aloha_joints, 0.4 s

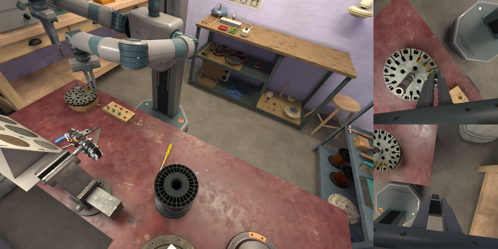R joints 115 74 -84 124 -67 110 -126, 416 -409 229, 0 -1 -100, 0 -100 1, 25. L joints 106 1 -98 101 -76 79 -21, 471 -125 96, 0 0 -100, -87 49 0, 9. Torso joints 543. Base. Camera 961 637 747, -62 -22 -75, -46 88 13
[1.845, 0.010, -1.712, 1.766, -1.326, 1.382, -0.373, 0.07, 2.000, 1.288, -1.472, 2.161, -1.175, 1.923, -2.197, 0.20, 0.543, 0.000, 0.000, 0.000]

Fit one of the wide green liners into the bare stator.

[1.837, 0.009, -1.719, 1.767, -1.337, 1.376, -0.372, 0.06, 2.000, 1.288, -1.472, 2.161, -1.175, 1.923, -2.198, 0.12, 0.543, 0.000, 0.000, 0.000]
